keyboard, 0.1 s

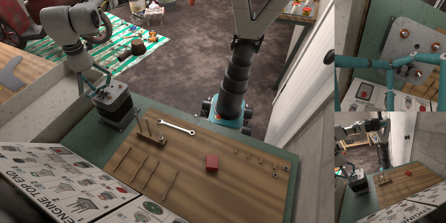R -313 513 510, 0 100 0, 79 0 -61, 7, tips 0 -7 165, 9 6 167, -10 6 167. Base. Camera 662, -6 78 62, 100 7 0

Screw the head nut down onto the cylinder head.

> a1 q9 z8 thumb 0 -3 0 index 3 2 0 middle -3 2 1
